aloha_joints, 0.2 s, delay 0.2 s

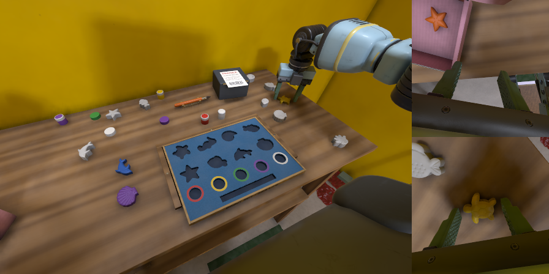R joints 130 55 -106 55 -81 83 -144, 601 -544 19, 0 0 -100, -61 -80 0, 63. L joints 149 68 -96 127 108 -98 41, 399 302 147, 1 0 -100, -32 -95 0, 57. Torso joints 306. Base. Head -24 48. Camera 217 -32 404, 61 -27 -74, -41 -91 0
[2.596, 1.188, -1.673, 2.211, 1.882, -1.711, 0.710, 0.52, 2.276, 0.956, -1.855, 0.953, -1.408, 1.457, -2.514, 0.57, 0.306, 0.000, 0.000, 0.000, -0.418, 0.837]

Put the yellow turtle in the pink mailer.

[2.596, 1.187, -1.673, 2.211, 1.882, -1.711, 0.710, 0.52, 2.269, 0.956, -1.855, 0.954, -1.409, 1.449, -2.512, 0.57, 0.306, 0.000, 0.000, 0.000, -0.417, 0.837]
